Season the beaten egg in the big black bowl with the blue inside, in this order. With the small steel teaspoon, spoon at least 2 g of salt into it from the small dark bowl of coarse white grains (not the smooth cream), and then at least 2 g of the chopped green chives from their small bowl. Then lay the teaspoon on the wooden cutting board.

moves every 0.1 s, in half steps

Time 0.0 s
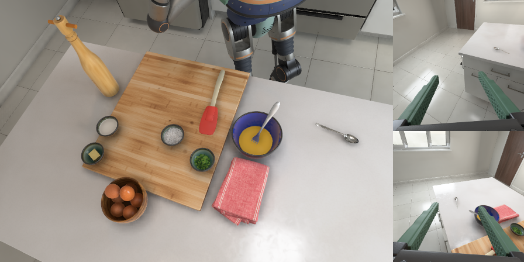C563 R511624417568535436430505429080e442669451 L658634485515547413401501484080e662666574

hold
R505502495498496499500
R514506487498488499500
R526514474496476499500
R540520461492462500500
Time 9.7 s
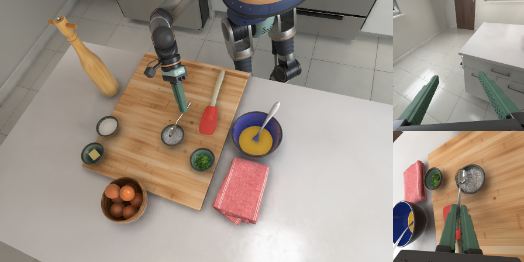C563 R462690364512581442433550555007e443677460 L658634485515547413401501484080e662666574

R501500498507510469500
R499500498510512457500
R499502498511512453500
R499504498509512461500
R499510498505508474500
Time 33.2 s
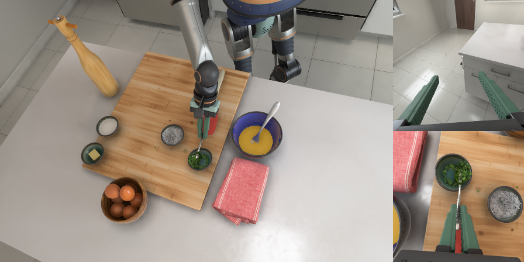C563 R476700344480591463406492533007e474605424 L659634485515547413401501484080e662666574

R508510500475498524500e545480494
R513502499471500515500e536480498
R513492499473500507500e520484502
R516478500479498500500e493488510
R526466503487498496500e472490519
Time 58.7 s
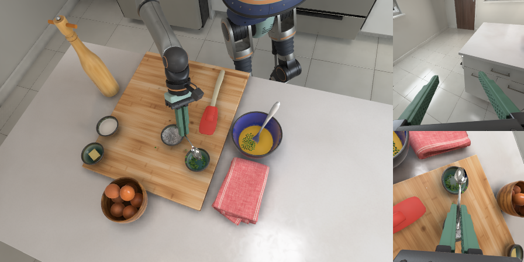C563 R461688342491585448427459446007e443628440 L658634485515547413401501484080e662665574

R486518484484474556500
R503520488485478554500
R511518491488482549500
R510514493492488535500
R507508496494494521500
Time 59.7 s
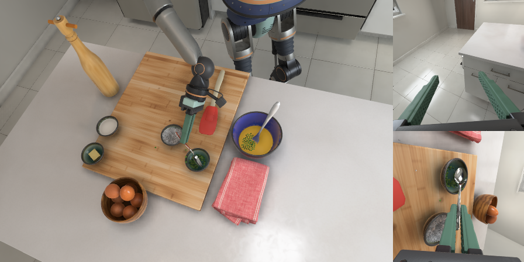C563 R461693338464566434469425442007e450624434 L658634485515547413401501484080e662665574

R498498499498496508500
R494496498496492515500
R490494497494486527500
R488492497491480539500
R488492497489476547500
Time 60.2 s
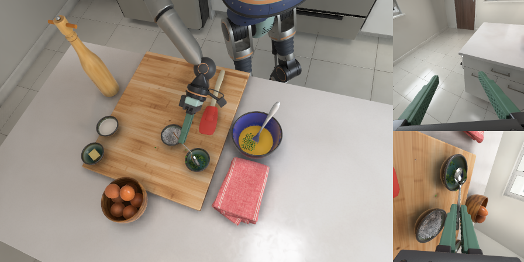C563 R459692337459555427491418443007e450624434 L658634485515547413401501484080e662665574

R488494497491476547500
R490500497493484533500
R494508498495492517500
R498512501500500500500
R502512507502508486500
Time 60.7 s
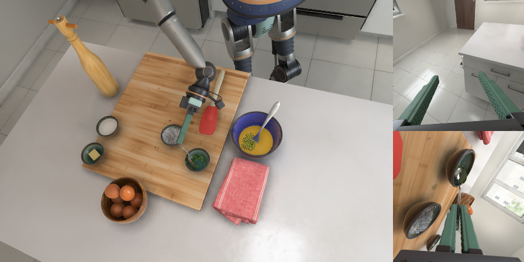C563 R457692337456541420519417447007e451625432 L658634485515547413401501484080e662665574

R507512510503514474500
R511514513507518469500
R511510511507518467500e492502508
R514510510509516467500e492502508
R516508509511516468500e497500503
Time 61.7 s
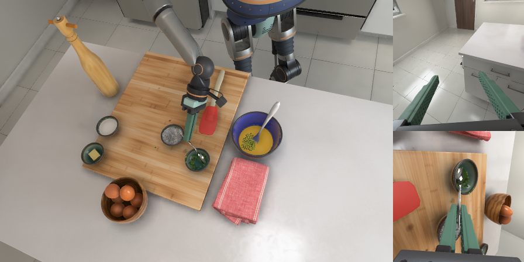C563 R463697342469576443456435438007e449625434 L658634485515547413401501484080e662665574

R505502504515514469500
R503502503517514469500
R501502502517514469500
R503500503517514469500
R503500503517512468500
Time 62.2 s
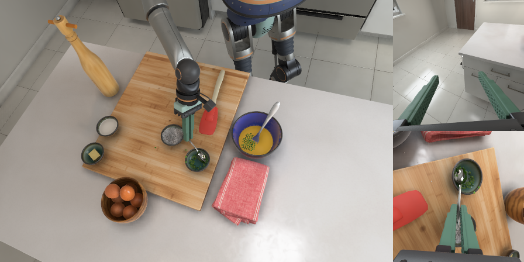C563 R464697342487590458432461438007e450625433 L658634485515547413401501484080e662665574

R502502501517512468500
R501502502516512467500
R501502502515512469500
R499504502516512467500e517502484
R500504500514512466500
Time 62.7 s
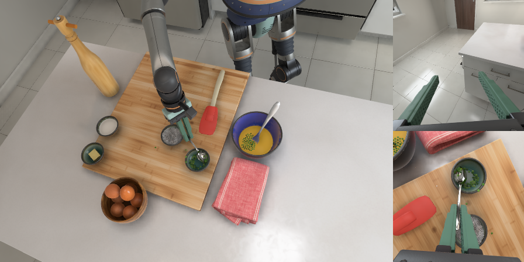C563 R464698343512595472418493443007e453626430 L658634485515547413401501484080e662666574

R498502499507510467500e510506488
R496500501500508469500
R492494498491506474500
R490490497481502478500e467510528
R495480496475500485500e460502545
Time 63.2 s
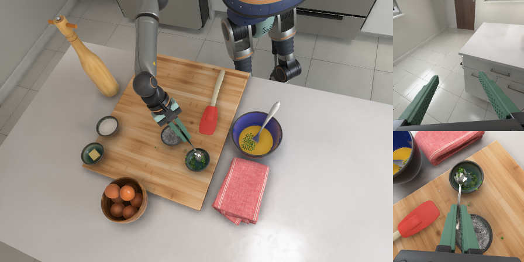C563 R463697342534588467416513448007e450629432 L658634485515547413401501484080e662666574

R504474501474500490500e454506552
R527464508480502496500e459506549
R548458515491502502500e471506537
R561458521498504506500
R568466525500504506500
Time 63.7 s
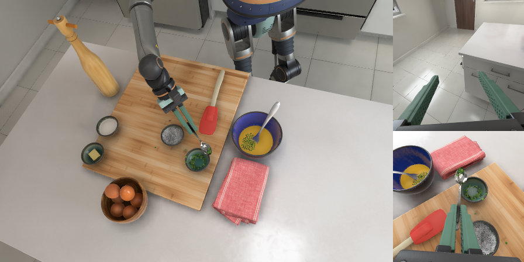C563 R471688345535582454415507448007e441630443 L658634485515547413401501484080e662665574

R577480530501504504500
R584492532501504504500
R588498533500506506500
R588500533500506506500
R586502533501506504500
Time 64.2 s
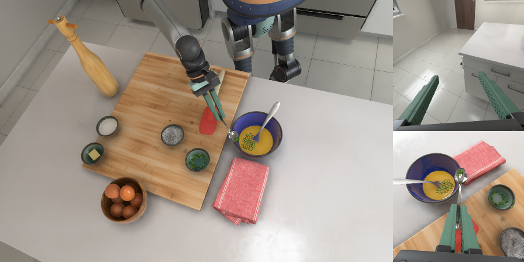C563 R494685353528584453412502452007e442624443 L658634485515547413401501483080e662665574

R581504531501504502500
R562502524499502502500
R541500516499502502500
R521500508
hold
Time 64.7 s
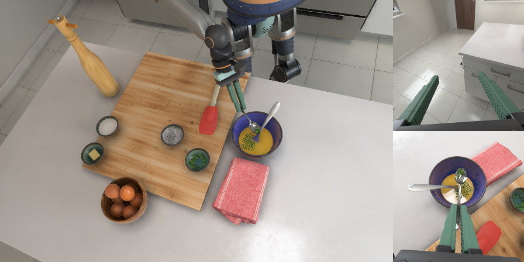C563 R509686358524584452411499454007e449614439 L659634485515547413401501484080e662665574

hold
hold
hold
hold
R500500500505502497500
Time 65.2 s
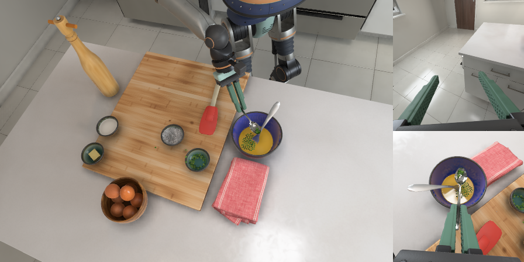C563 R509686358525584452411500454007e449614439 L659634485515547413401501484080e662665574

R499502502513504491500
R499504502523504484500
R500504500531506478500
R501504498537508473500
R501504498540508468500
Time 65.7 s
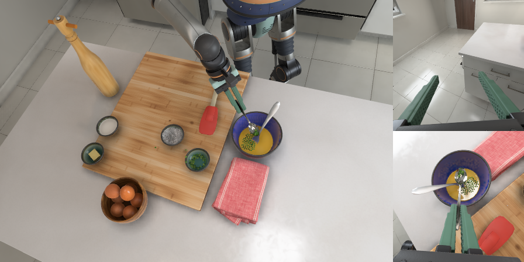C563 R509687358537588471411525462007e450618436 L658634485515547413401501484080e662665574

R500504500540510468500
R500500500538512467500
R504496499536516467500
R505494497536520467500
R505494497536520467500
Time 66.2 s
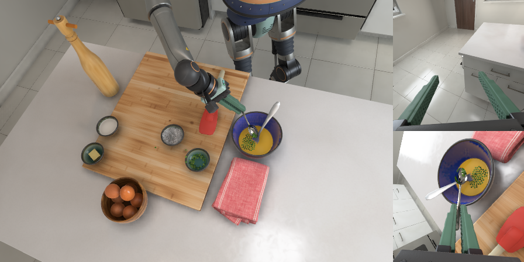C563 R509687358562578494422561489007e454623429 L658634485515547413401501484080e662665574

R505494497536522467500e518516480
R505494497534522466500e519510483
R503494497534522466500
R502494494534520468500e522518481
R502496494531518471500e531504478
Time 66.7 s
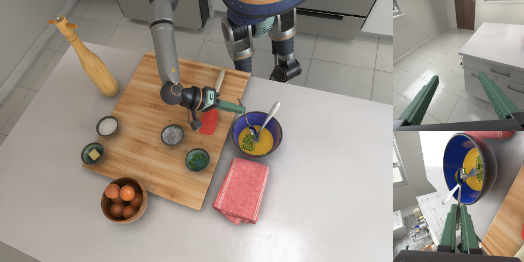C563 R510685357583556502446580525007e459628424 L658634485515547413401501484080e662665574

R503498497522514479500e533494478
R501496498514510487500e526492482
R499496498
R499496498
R498490499498500501500
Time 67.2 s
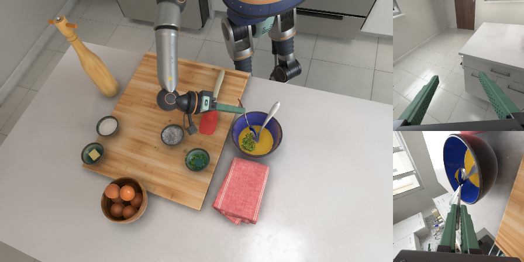C563 R510684357589546501457582538007e465627421 L658634485515547413401501484080e662665574

R494480498496500505500
R484464498493502510500
R473454494487504517500
R450466486480506528500
R429490478475508539500
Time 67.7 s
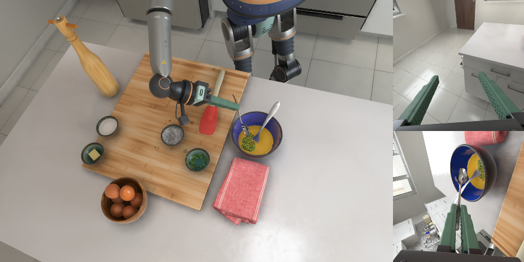C563 R503676355581558493447579531007e461617426 L659634485515547413401501484080e662665574

R416514474471508544500e490456528
R412528473469508545500
R413542471469508545500
R418552473472510542500
R432552475477510529500
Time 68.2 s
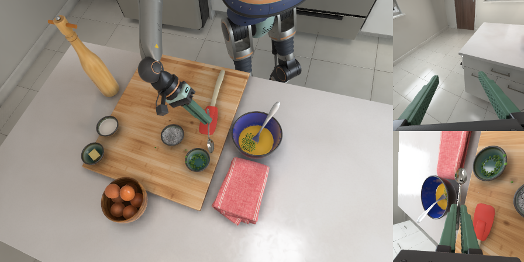C563 R480684348551580468420557518007e457609433 L658634485515547413401501484080e662665574

R450544480486510513500
R469534483498512491500
R488522484509514469500
R494518486513514460500
R492516485513514460500
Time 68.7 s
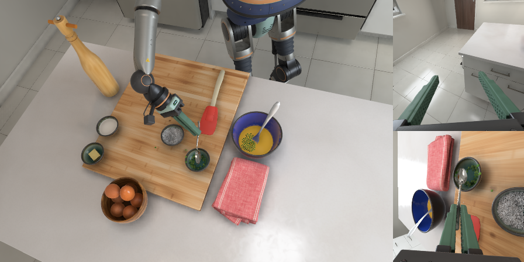C563 R472692343556574463430567527007e454621430 L658634485515547413401501484080e662665574

R494510490511510470500e513548477
R497506495505506481500
R501500496503504490500
hold
R500500500
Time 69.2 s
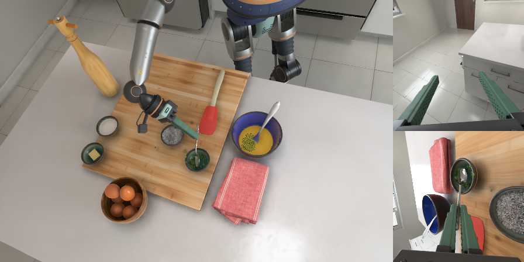C563 R472694342565566463444575534007e456629427 L658634485515547413401501484080e662665574

hold
hold
R508500502504502495500
R518498503508504488500
R524502503508506486500
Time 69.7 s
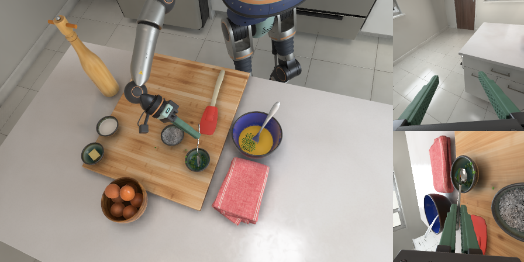C563 R474694342568564464448577537007e456629426 L658634485515547413401501484080e662665574

R522506502506506487500
R513514499499502498500
R505518497490498507500
R498514493489506509500
R495508488492520506500
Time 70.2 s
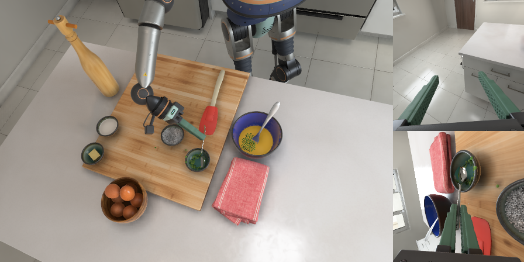C563 R476697341567562459450578537007e454629428 L659634485515547413401501484080e662665574

R499504489495530503500
R508502494498536501500
R514500496500538500500
R514500494502538501500
R512500493503536503500
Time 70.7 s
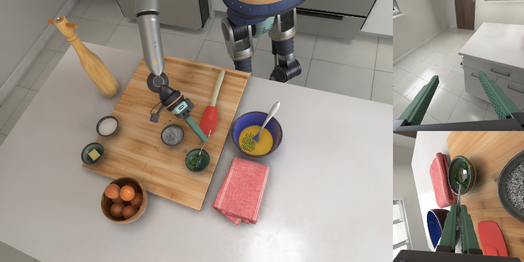C563 R478698339549562439463579549007e448622436 L658634485515547413401501484080e662665574

R512500495505536505500
R508502500509532513500
R503502503514522518500
R500502506518510524500
R497504510523500529500
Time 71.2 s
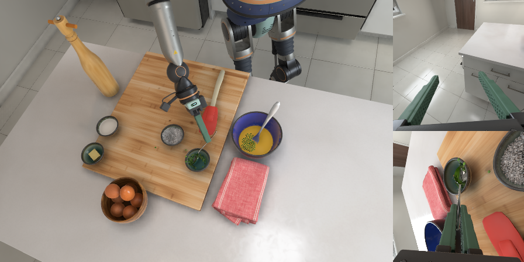C563 R480697339525572435467569564007e459608432 L658634485515547413401501483080e662665574

R497504510522492531500
R496504505521488529500
R496504505520488526500e578486474
R498504506519488528500e549496483
R499504504519488528500e522504489
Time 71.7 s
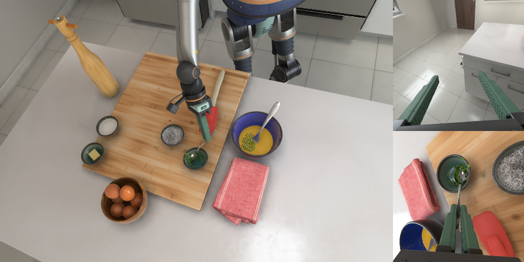C563 R480698341509588453444544571007e482600424 L659634485515547413401501483080e662665574

R498500501519488528500e511510491
R495500503519488530500e509512490
R496500501518488532500e510516486
R498502501518488532500e511522484
R498504499516488532500e511526482
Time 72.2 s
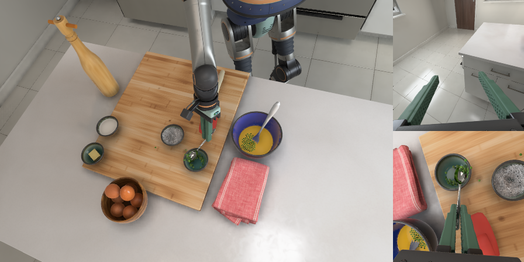C563 R480698342487594469429513569007e485604421 L658634485515547413401501484080e662666574

R498506499514490533500e513526483
R500506500511490534500e514528481
R502508499500494535500e510522486
R505508495486496534500e507514491
R508502494480498528500e505506497
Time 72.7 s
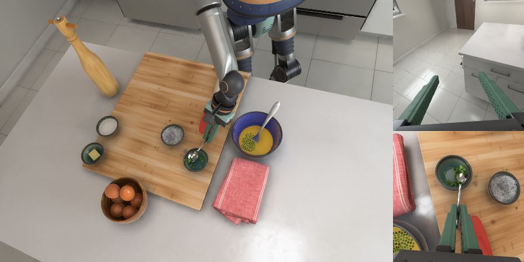C563 R480700341460587471425487565007e488610417 L658634485515547413401501484080e662665574

R510492493478498519500e502500501
R516478496480496511500e492488508
R522468504484492504500e479480515
R534460514490488497500e465478519
R542456522499484496500e452482524
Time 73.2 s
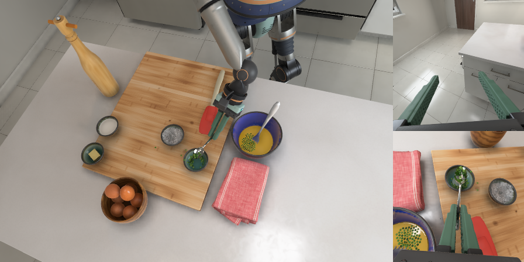C563 R486694342455578456423490563007e484607420 L659634485515547413401501484080e662665574

R551458527502480494500e448490523
R556466530502478492500e451498519
R561478534504476493500e468496516
R567490535504476493500e487492511
R573498537504474493500e498490508
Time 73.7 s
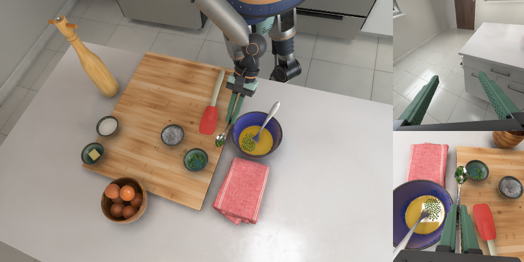C563 R502687351469581450411494545007e474605424 L658634485515547413401501484080e662666574

R571500535502476492500e503492505
R571500537502476492500
R569500534504476493500e498500499
R553498525504482495500e493512496
R534500518503488497500e493514496
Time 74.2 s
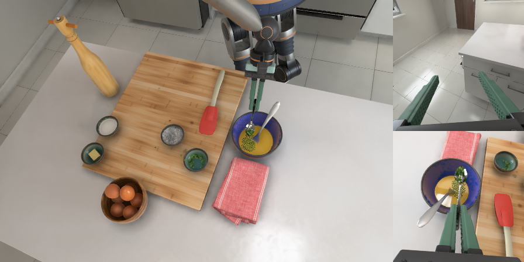C563 R520686359485584448403499525007e474604425 L659634485515547413401501484080e662665574

R520502510501492498500
hold
hold
hold
hold
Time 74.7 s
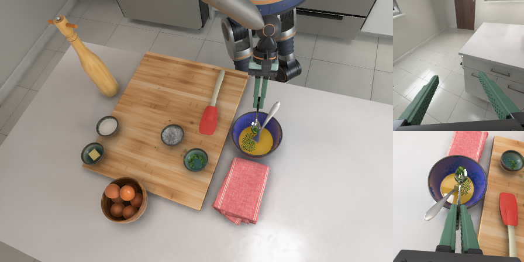C563 R522687360488584447402499522007e474605424 L658634485515547413401501484080e662665574

hold
R500498500502502492500
R502498499504502485500
R504498499508504473500
R504500499511506462500
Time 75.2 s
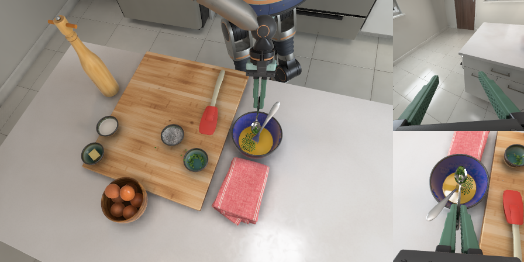C563 R523687360496587450403510524007e469607426 L659634485515547413401501484080e662666574

R504500499514506452500
R505498497514506450500
R504496495514508450500
R503498497514510450500
R503496497510514449500
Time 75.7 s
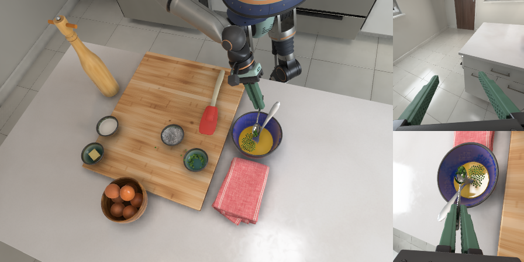C563 R524686359534585460419548534007e453620432 L659634485515547413401501484080e662666574

R504494495506518450500
R504492495505520452500
R503492497507522452500
R503492497507522452500
R501492496505522452500
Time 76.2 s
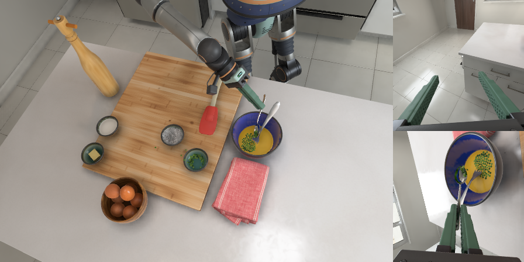C563 R524685358561565455457575550007e443632440 L658634485515547413401501484080e662666574

R499494496505520454500
R499494496506518458500e488520520
R499496496504512470500
R499496498501508482500
R498500499500504492500
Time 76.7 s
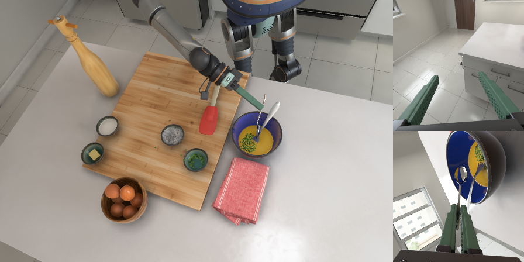C563 R524684357572545447490582556007e439638444 L659634485515547413401501484080e662665574

R498498499
R496492501496496505500
R489484501493490510500
R477476502488478521500
R465470500481470532500
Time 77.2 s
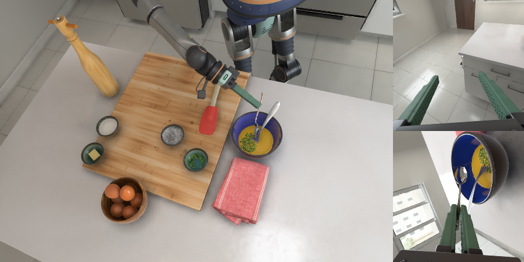C563 R521681357573548450480584551007e439638446 L658634485515547413401501484080e662665574

R451480497477464539500
R441498494473460544500
R436508490473460544500
R433514487473460544500
R432516485473460544500
